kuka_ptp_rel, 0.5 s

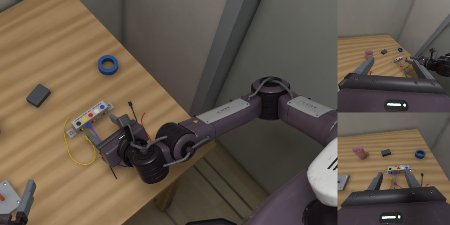R joints 54 7 -78 101 -15 -90 -88, 518 123 931, 83 5 -56, 6 -100 0, 63. L joints -30 63 59 111 -66 29 -105, 466 385 1090, 67 -65 -37, -61 -76 23, 110. Torso joints 677. Camera 144 334 1919, 28 -34 -90, -61 -78 10

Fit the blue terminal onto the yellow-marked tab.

R: PTP_REL {A1 -1.87, A2 -0.41, A3 2.89, A4 1.30, A5 -0.90, A6 -1.52, A7 -2.03}
R: GRIP(70.4)
